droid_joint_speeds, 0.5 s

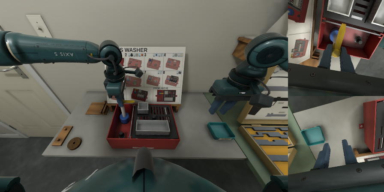R joints 116 69 -100 128 106 -96 59, 340 -270 202, 1 -1 -100, 1 100 -1, 29. L joints 112 32 -106 108 -73 81 -18, 415 100 171, 1 0 -100, -100 0 -1, 19. Torso joints 364. Base. Head 0 42. Camera 112 0 479, 74 0 -67, 0 -100 0

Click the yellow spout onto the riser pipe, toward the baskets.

[0.00, 0.00, 0.00, 0.00, 0.00, 0.00, 0.00, 0.74, -0.06, 0.00, -0.03, 0.01, -0.06, -0.05, 0.01, 1.00, -0.001, 0.000, 0.000, 0.000, 0.00, 0.00]
